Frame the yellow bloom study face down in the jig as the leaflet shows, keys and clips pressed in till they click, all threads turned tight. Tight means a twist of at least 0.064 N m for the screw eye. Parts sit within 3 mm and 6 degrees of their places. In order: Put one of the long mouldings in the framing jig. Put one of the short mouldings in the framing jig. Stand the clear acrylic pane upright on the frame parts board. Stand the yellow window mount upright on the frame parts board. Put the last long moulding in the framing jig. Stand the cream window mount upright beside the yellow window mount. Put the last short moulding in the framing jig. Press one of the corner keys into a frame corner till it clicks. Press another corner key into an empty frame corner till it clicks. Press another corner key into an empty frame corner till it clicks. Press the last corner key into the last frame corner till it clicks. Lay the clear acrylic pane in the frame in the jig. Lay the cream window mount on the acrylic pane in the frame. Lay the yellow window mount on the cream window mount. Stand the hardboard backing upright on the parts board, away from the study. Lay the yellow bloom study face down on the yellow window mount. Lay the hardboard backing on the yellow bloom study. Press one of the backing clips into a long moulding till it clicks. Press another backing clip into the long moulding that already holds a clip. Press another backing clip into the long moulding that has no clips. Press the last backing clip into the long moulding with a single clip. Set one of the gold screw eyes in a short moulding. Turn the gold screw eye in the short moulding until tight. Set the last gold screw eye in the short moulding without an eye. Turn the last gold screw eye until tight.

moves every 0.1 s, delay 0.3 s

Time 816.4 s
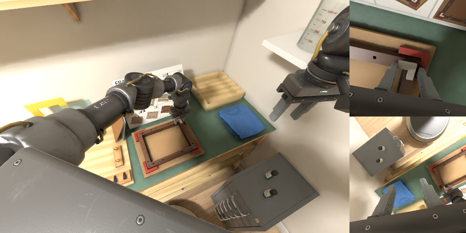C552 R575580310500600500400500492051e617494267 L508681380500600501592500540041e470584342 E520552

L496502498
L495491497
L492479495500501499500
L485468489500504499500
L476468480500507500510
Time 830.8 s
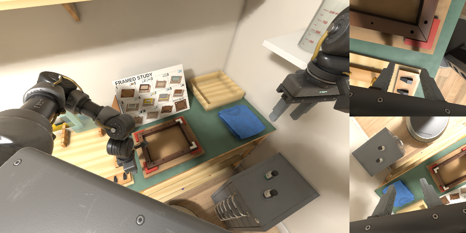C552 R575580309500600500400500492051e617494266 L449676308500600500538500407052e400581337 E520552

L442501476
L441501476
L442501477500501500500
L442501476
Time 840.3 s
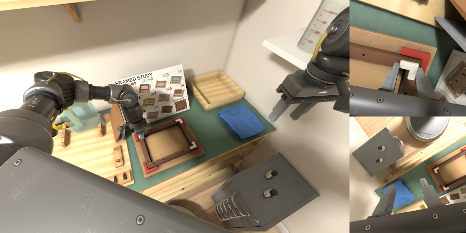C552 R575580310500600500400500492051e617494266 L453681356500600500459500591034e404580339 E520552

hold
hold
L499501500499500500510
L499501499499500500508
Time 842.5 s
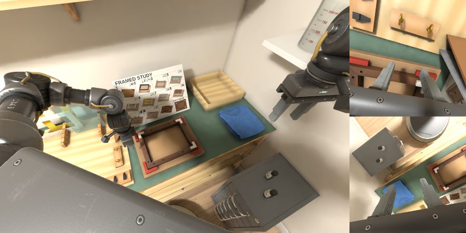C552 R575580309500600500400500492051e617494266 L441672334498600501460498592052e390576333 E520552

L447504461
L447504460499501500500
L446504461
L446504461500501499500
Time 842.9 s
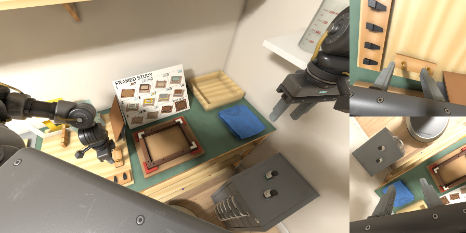C552 R575580309500600500400500492051e617494266 L420673318499600500461499592052e371571317 E520552

L447503461500501499500
L447503461
L447503461
L447504462500501499500
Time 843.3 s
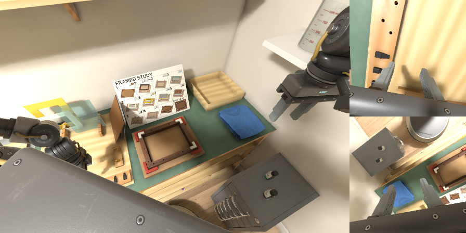C552 R575580309500600500400500492051e617494266 L398675302499600500462500592052e356561297 E520552

L446504461e493478477
L446504461
L447504462500501500500e499491494
L450505463e502499507
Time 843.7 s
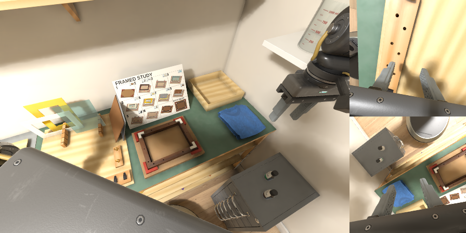C552 R575580310500600500400500492051e617494266 L377676287500600499463501593052e350550284 E520552

L458510470500501500500e503511513
L469514478e503519513
L484511488e501517508
Le500507504
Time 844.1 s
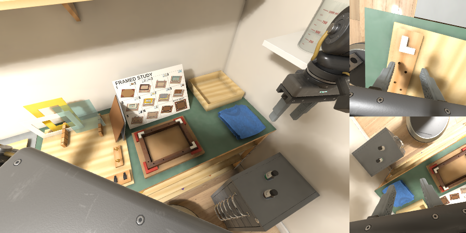C552 R575580310500600500400500492051e617494266 L356678271500600499464501593052e350546281 E520552

hold
hold
hold
L500506501500501500500
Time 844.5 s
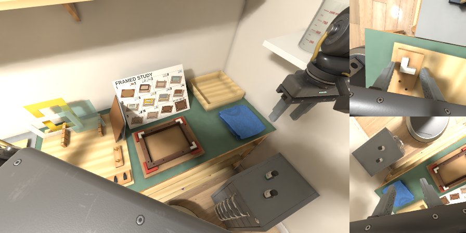C552 R575580309500600500400500492051e617494266 L350682267500600499465501593052e351552284 E520552

L500512502501501500500
L500514501
L500511500
L500506500
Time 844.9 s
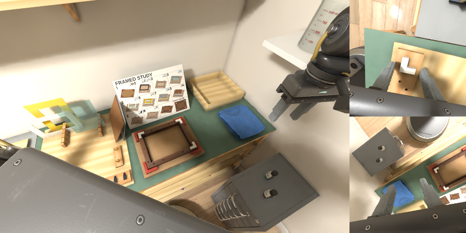C552 R575580310500600500400500492051e617494266 L350683267500600499465501594052e351552285 E520552

L500502500
hold
L501500499500500500460
L500500500500500500460
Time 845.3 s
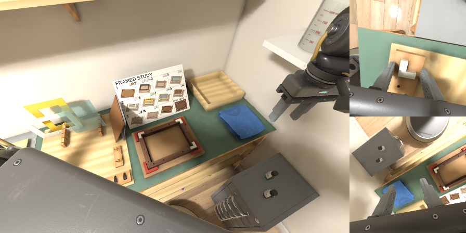C552 R575580309500600500400500492051e617494266 L350687267500600500465500594052e352558286 E520552

L500500500500500500460
L500500500500500500460
L500500499500500500490
L500500499500500500490
L500500500500500500490
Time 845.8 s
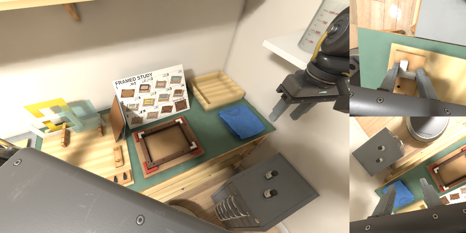C552 R575580309500600500400500492051e617494266 L350687267500600500465500594034e352558286 E520552

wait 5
L500495500
L501490500
L507484503500503500500
L517481507500506500500
L532483513500511500500
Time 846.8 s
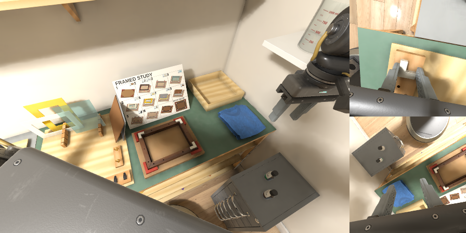C552 R575580309500600500400500492051e617494266 L350687267500600500465500594034e351557286 E520552

L546489518500516500500
L556495522500520500500
L560496524500521500500
L562497525500522499500
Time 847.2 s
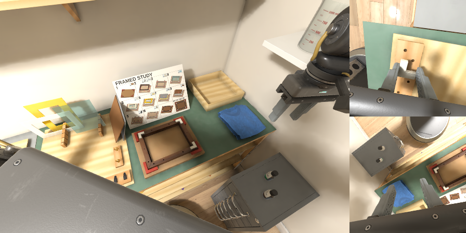C552 R575580310500600500400500492051e617494266 L356680270500600500473500596034e351549284 E520552

L561497525500522499500
L562497525500522500500
L561497524499522500500
L561497524499522500500
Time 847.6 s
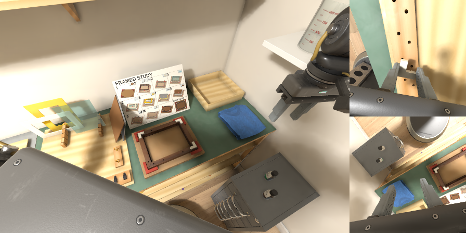C552 R575580309500600500400500492051e617494266 L380678279500600500502500600034e351551286 E520552

L561498524500522500500
L562497525500522500500
L562497525500522500500
L561497525500522501500
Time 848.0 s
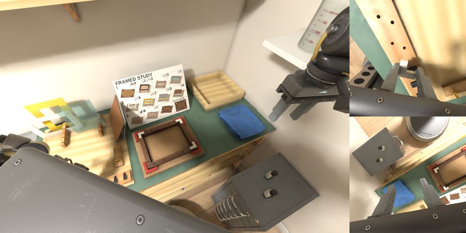C552 R575580310500600500400500492051e617494266 L405677289501600499532500595034e355564295 E520552

L561498524500521501500
L562497524500522501500e575520560
L561497523499522501500e581499561
L560497524500522501500e581486555
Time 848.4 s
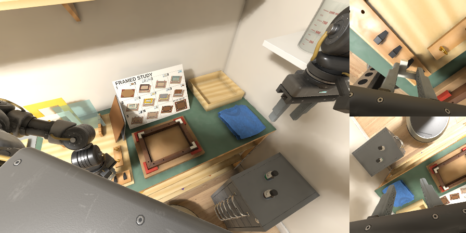C552 R575580309500600500400500492051e617494266 L430676299501600500560499580034e372583313 E520552

L558499523500521501500e575485542
L551503520500518500500e559492525
L540507515500514500500e541500513
L522506508500508499500e520503504
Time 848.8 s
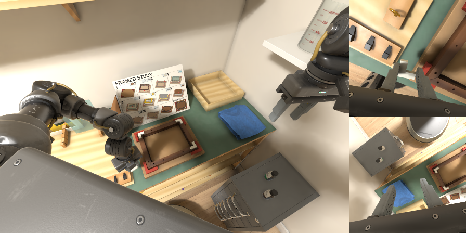C552 R575580309500600500400500492051e617494266 L454674309501600499581500558034e403585336 E520552

hold
hold
L499500500
hold
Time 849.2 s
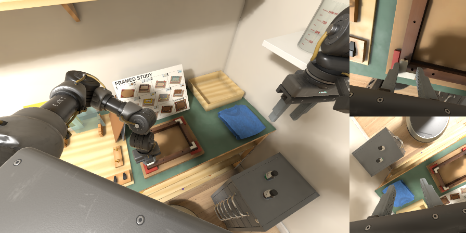C552 R575580309500600500400500492051e617494266 L471676316500600499591500540034e421584344 E520552

L500501500500499501500
L499503500500497501500
L499505500
L499506500
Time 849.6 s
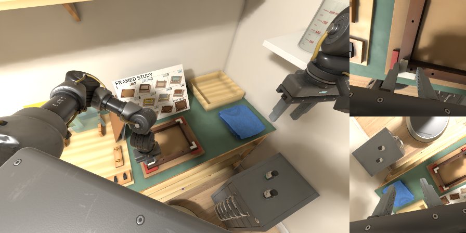C552 R575580310500600500400500492051e617494266 L471676316501600499592500540034e422584344 E520552

L500505500501499500500
L500504500
L500504499
L500505499
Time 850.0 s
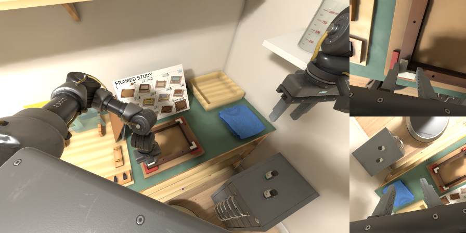C552 R575580309500600500400500492051e617494266 L471678316500600499591500542034e422585343 E520552

L500506499500501500500
L500508499499502500500
L500510499499503500500
L500500500500500500500
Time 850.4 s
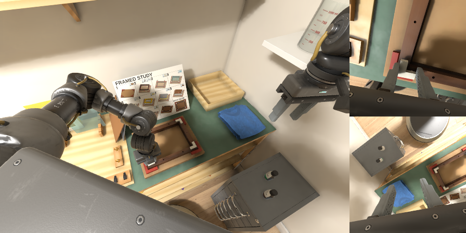C552 R575580310500600500400500492051e617494266 L471679316500600501590500543034e422586343 E520552

L500500500500500500500
hold
hold
hold
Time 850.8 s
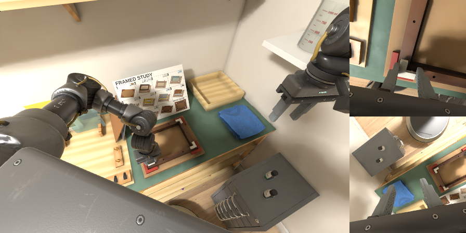C552 R575580310500600500400500492051e617494266 L471679316500600501591500542034e422586343 E520552

hold
hold
L500501499499501500500
L500502499
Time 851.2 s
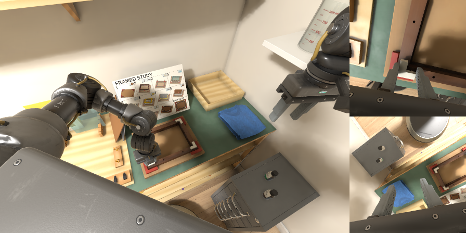C552 R575580310500600500400500492051e617494266 L471679316500600501591500542034e422586343 E520552

hold
L500502500
hold
hold
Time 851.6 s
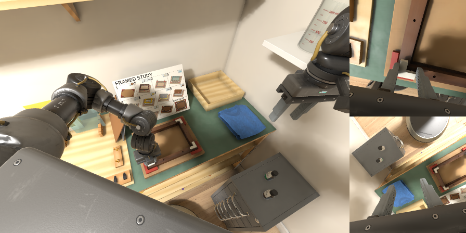C552 R575580309500600500400500492051e617494266 L471679316500600500591500541034e422586343 E520552

L500502500
L499503500
hold
L500502501
L500502500
hold
L500503500
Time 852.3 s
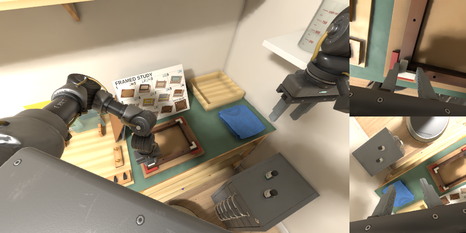C552 R575580310500600500400500492051e617494266 L471679316500600500591500541034e421586343 E520552

hold
L500504500500499500500
hold
L500504500
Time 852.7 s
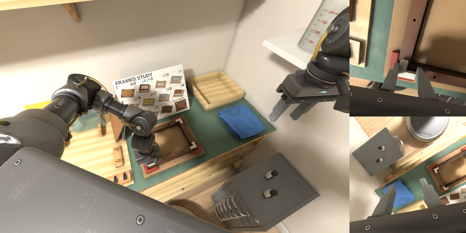C552 R575580310500600500400500492051e617494266 L471680316500600500591500541034e422586343 E520552

hold
L500504500
L500505500
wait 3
L500505500500500501500
L499504500
L499503500
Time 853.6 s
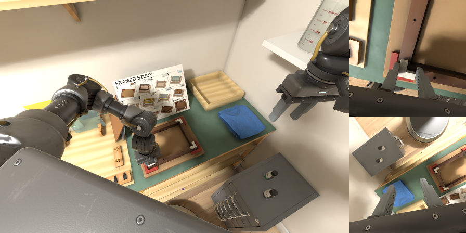C552 R575580310500600500400500492051e617494266 L471680316500600500591500542034e422587343 E520552

L500502501
L500502500
hold
L500503499
L499503499
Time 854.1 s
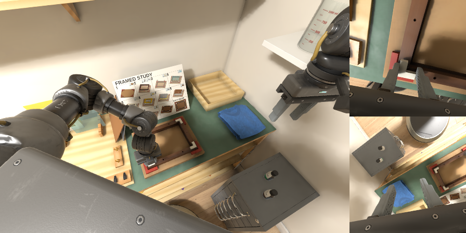C552 R575580310500600500400500492051e617494266 L471680316499600500591501542034e422587343 E520552

L498502499
hold
L498502500
L498503501
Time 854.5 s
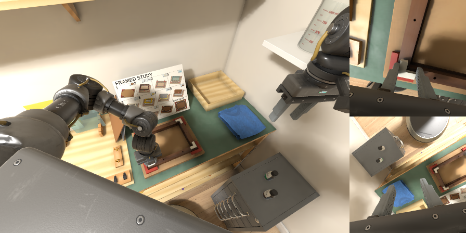C552 R575580310500600500400500492051e617494266 L471680316499600500591501542034e422587343 E520552

L497503501500500500500
L498503501
L499502502
L499503503
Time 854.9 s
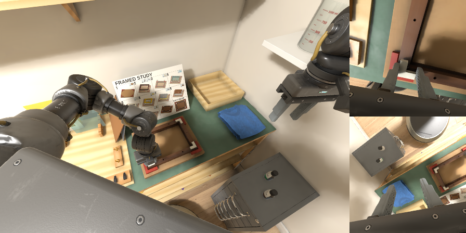C552 R575580310500600500400500492051e617494266 L471680316499600500591501541034e422587343 E520552

hold
L501503502
L501502502
hold
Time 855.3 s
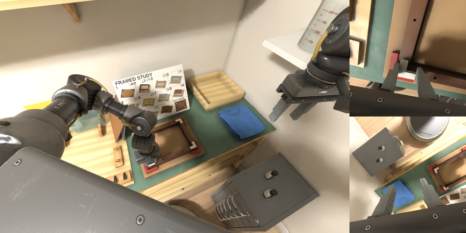C552 R575580310500600500400500492051e617494266 L471680316500600500591501541034e421587343 E520552

L502503502
L502503500
L502502500
L502502499
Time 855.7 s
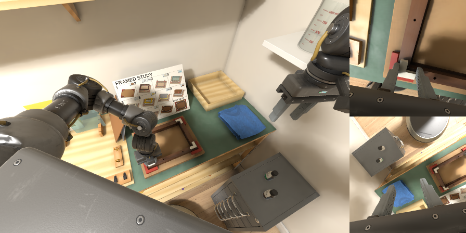C552 R575580310500600500400500492051e617494266 L471680316499600500591501542034e422587343 E520552

L501502498
hold
L500502498
L499502497
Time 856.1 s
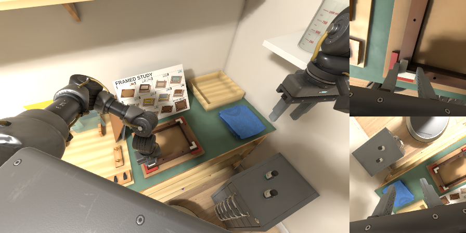C552 R575580310500600500400500492051e617494266 L471680316499600500591501542034e423587343 E520552

L498502497
L497502498
L497502499
L496503500
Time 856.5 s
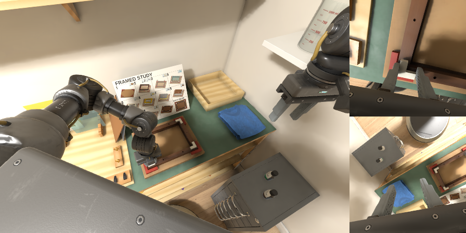C552 R575580309500600500400500492051e617494266 L471680315500600501591500541034e422587343 E520552

L495503501
L495503502
L494503503
L494503504
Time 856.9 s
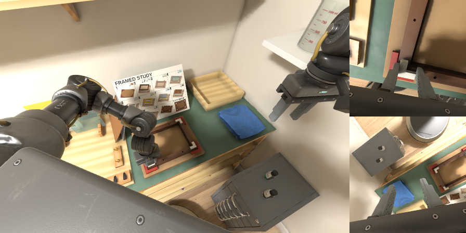C552 R575580310500600500400500492051e617494266 L471680315500600501591500541034e421587342 E520552

L495503504
L495503504
L496503504
L497503503
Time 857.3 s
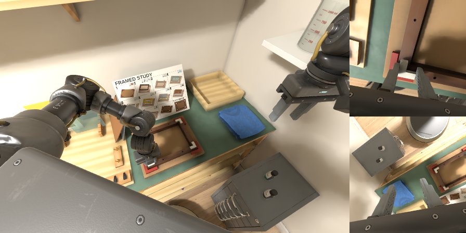C552 R575580310500600500400500492051e617494266 L470680316501600500591499542034e420587342 E520552

L498503502501499502500
L499504501
L500503500501499501500
L500503499501499500500
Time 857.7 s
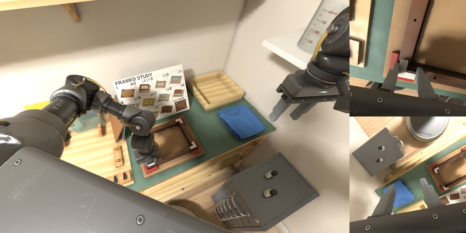C552 R575580310500600500400500492051e617494266 L471680316500600499591500542034e420587343 E520552

L500503499500498500500
hold
L501502499499499500500
hold
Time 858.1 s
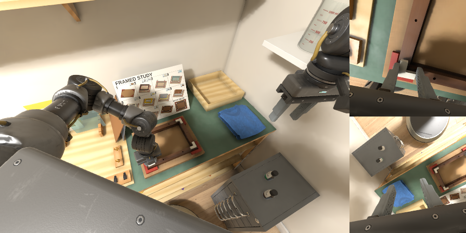C552 R575580310500600500400500492051e617494266 L471680316500600501590500544034e422587342 E520552

hold
L502502499500500500500
L503502499
L504502498
hold
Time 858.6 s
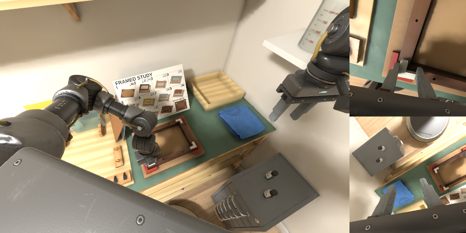C552 R575580310500600500400500492051e617494266 L471680316499600500589501545034e422587342 E520552

L504502498
L505502499
L505502498
L506502497
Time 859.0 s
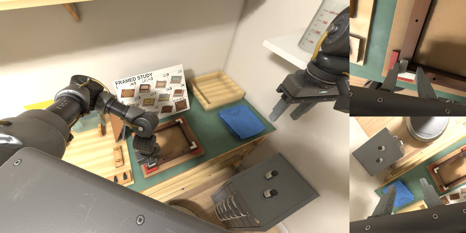C552 R575580310500600500400500492051e617494266 L471680316498600501589501545034e424587343 E520552

hold
L503502497499500499500
L501502498500500500500
L501500500
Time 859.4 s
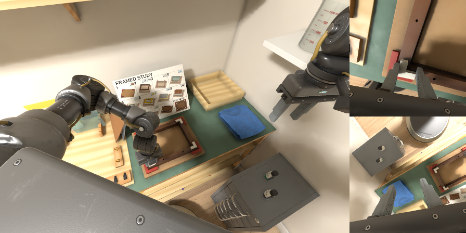C552 R575580310500600500400500492051e617494266 L472680315498600501589501545034e425588343 E520552

hold
hold
hold
hold
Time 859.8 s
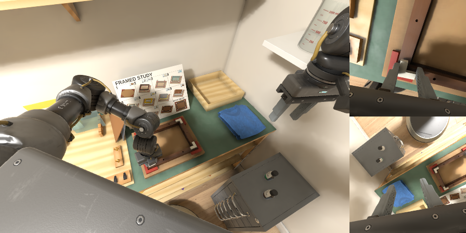C552 R575580309500600500400500492051e617494266 L471680315497600502589502545034e425588343 E520552

hold
L501502500
L501504500
L501506500
L501508500
L501510500
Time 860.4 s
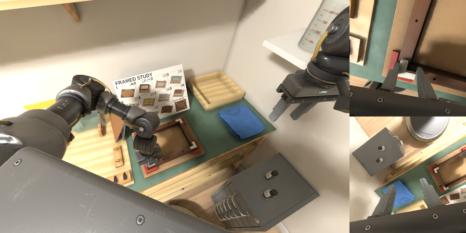C552 R575580310500600500400500492051e617494266 L471680316497600501589502545034e425588343 E520552

L501510500
L501510500
L501512500
L501514500
